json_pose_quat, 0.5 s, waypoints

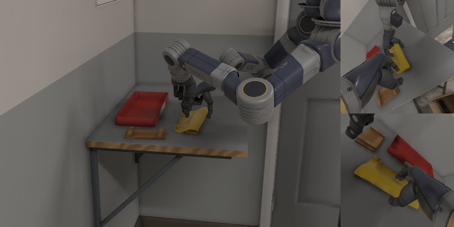R 482 -65 880, 0 0 -100, 100 -5 0, 65, tips 15 7 124, 24 86 126, 6 88 125, -10 41 66, -21 39 60. L 495 103 956, 0 0 -100, 4 100 0, 12, tips 15 -28 124, 15 -66 126, 6 -43 74, -10 -40 66, -21 -39 60. Base. Camera 309 1471 1417, 17 -93 -33, -98 -18 0
{"right": {"position": [0.482, -0.065, 0.880], "rotation": [0.001, 0.723, 0.691, -0.001], "gripper": 0.065, "thumb": [0.015, 0.007, 0.124], "index": [0.024, 0.086, 0.126], "middle": [0.006, 0.088, 0.125], "ring": [-0.010, 0.041, 0.066], "little": [-0.021, 0.039, 0.060]}, "left": {"position": [0.495, 0.103, 0.956], "rotation": [0.000, -0.021, -1.000, 0.000], "gripper": 0.012, "thumb": [0.015, -0.028, 0.124], "index": [0.015, -0.066, 0.126], "middle": [0.006, -0.043, 0.074], "ring": [-0.010, -0.040, 0.066], "little": [-0.021, -0.039, 0.060]}, "base": [0.000, 0.000, 0.000]}

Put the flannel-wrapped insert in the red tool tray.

{"right": {"position": [0.482, -0.065, 0.865], "gripper": 0.057, "thumb": [0.015, 0.014, 0.124], "index": [0.024, 0.085, 0.126], "middle": [0.006, 0.084, 0.125], "ring": [-0.010, 0.040, 0.065], "little": [-0.021, 0.039, 0.059]}, "left": {"index": [0.015, -0.066, 0.125]}}
